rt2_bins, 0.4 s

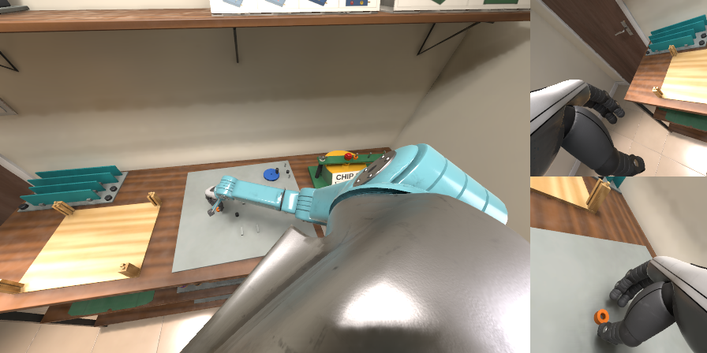R 513 -240 49, 0 0 -100, 100 -3 0, 34, tips 15 22 125, 23 72 125, 6 71 125. L 412 401 463, 0 0 -100, -97 -26 0, 60, tips 15 -9 125, 23 -84 126, 7 -85 126. Base. Head -49 48. Camera 74 -59 703, 45 -51 -74, -75 -66 0

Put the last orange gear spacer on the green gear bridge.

0 128 128 112 128 128 128 164 128 128 128 128 128 128 128 128 128 128 128 128 128 128 128 95 128 128 128 128 128 128 128 128 128 128 128 128 128 128
